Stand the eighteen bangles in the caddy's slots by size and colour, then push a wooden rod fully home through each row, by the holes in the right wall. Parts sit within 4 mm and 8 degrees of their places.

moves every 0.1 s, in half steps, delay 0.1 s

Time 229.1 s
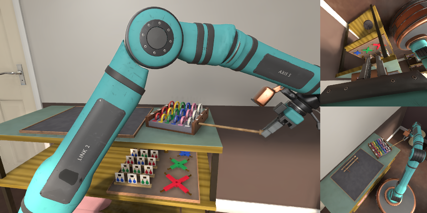C515 R594568401445579528454500411015

R486496504
R486496504
R486496504
R485496505
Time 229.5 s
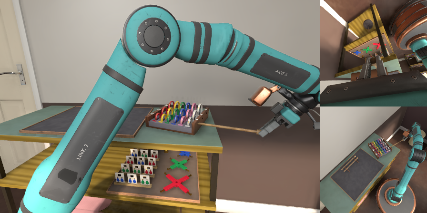C515 R592568402445579528454500411015

R485496505501500502500
R485496505
hold
hold
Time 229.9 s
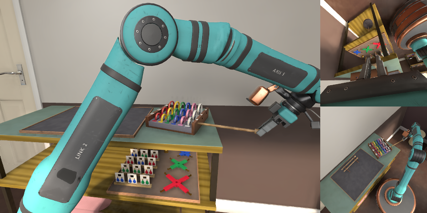C515 R591567403445579528454500411015

hold
hold
R481500507
R466502513
R454502519
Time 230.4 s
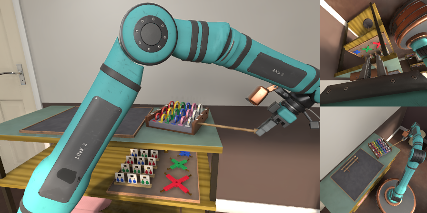C515 R590567403445578528454500411015

R451500523
R451498523
R451498523
R449498523
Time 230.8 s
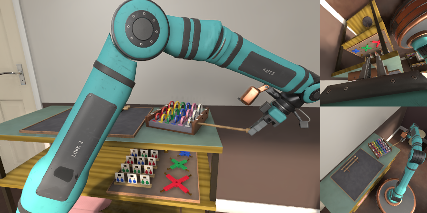C515 R584568407445578528454500411015

R450498521
R449498523
R449498523
R449498523
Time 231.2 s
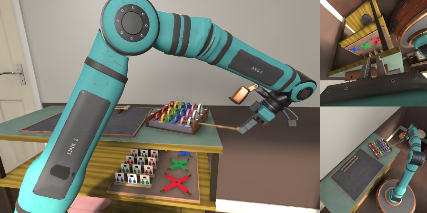C515 R577568410445578528454500411015

R449496523
R448498522
R449498523502500499500
R449498523
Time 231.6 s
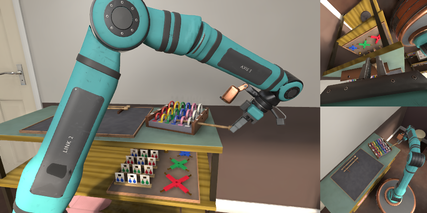C515 R569568414445578528454500411015

R451498523
R451498523500500500500
R451498523
R449496523
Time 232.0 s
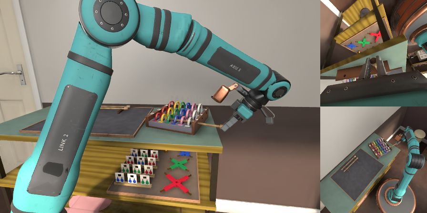C515 R562568418445579529454500411015

R449498523
R451498523
R453498522500500500500
R455498521
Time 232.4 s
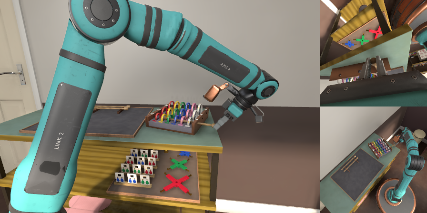C515 R555568421445579528454500411015

R458498519
R461498516
R466498513
R471498513
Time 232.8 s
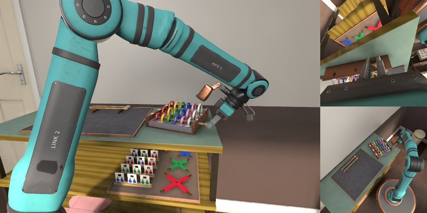C515 R549568425445579528454500411015

R476498511
R483498506500500500500
R488498503
hold
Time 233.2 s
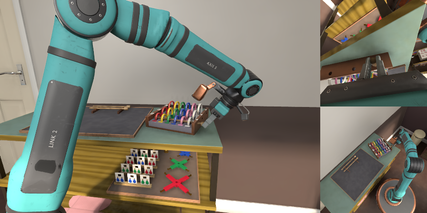C515 R546568426446579528454500411015

hold
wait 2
R492498502
R488498503
R485498505
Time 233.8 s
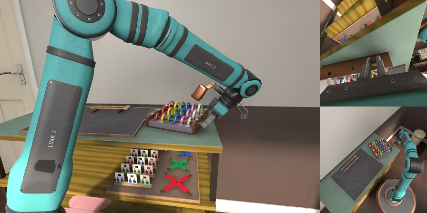C515 R545568427446579528454500411015

R484498508
R484498508
R484498508
R485498505
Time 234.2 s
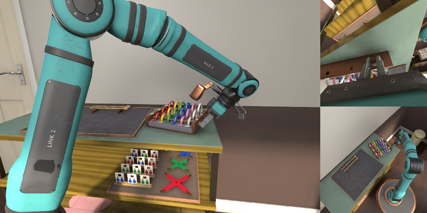C515 R543568428446579528454500411015

hold
hold
R499498498
hold
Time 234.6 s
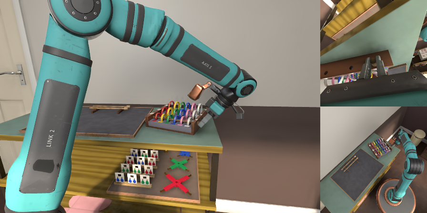C515 R542568428446579528454500411015

hold
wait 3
R500498500500500500514
R500494500
R506480495
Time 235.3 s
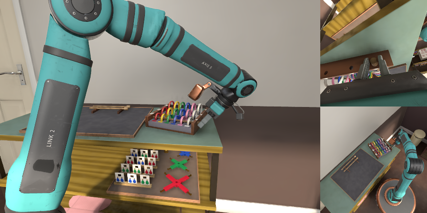C515 R542568428445579528454500411029

R515462489
R527436483
R536414481
R538390482500498500500
